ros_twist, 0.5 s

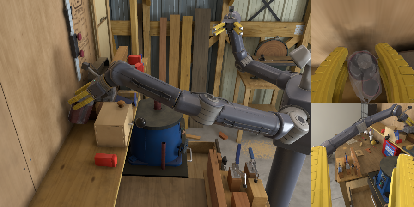R 471 -129 1551, -18 98 -7, 98 17 -11, 110. L 824 710 1430, 77 33 -55, 40 -92 0, 47. Camera 60 1378 1972, 44 -75 -50, -87 -50 -1

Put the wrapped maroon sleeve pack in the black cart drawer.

right_twist: {linear: {x: 0.000, y: 0.000, z: 0.000}, angular: {x: 0.00, y: 0.00, z: 0.00}}
right_gripper: {position: 0.110}
left_twist: {linear: {x: -0.005, y: -0.002, z: 0.029}, angular: {x: 0.01, y: -0.02, z: 0.00}}
left_gripper: {position: 0.046}
